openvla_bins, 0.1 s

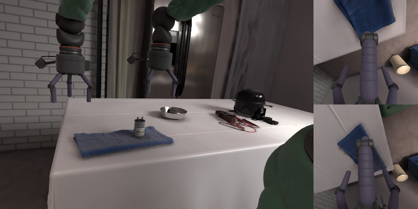R -3 -32 646, -10 97 22, 49 24 -84, 102. L -282 -13 617, -9 97 22, 48 23 -84, 102. Camera 295, 9 -97 -22

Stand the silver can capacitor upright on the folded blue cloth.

done
